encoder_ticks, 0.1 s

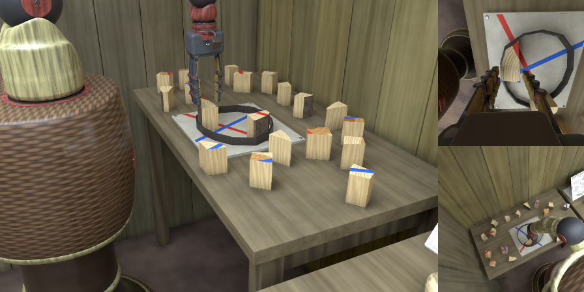R joints -27 8 37 112 -2 22 -76, 411 187 110, 1 -1 -100, 97 25 1, 52. Torso joints 194. Base. Camera 258 -904 497, 15 88 -44, 98 -17 -1
1746,2140,2467,3324,2029,2304,1178,52,194,0,0,2048

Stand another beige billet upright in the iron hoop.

1763,2161,2437,3277,2032,2360,1208,49,194,0,0,2048
